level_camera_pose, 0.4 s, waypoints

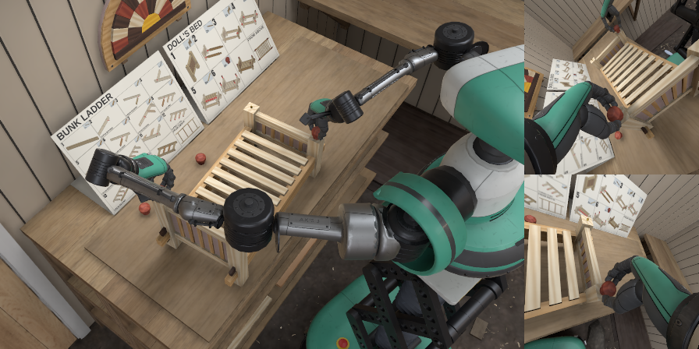R 151 1109 932, -1 100 -1, -33 1 94, 24, tips 15 25 124, 25 64 125, 6 65 125, -10 43 56, -22 42 50. L -254 1044 688, -1 100 1, -64 0 -77, 24, tips 15 -26 124, 24 -65 125, 6 -65 125, -10 -43 56, -22 -42 51. Base. Camera 1320, 0 82 58, 100 0 0
R538777483499600499467501594024t500500500i500500500m500500500r500500500l500500500 L436761422499600501436500423024t500500500i500500500m500500500r500500500l500500500 B500500500

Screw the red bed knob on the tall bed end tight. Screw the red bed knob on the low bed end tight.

R537777483500600499433500574028t499497500i500502500m500502500 L436761422500600500470500405028t501502500i499498500m499497500
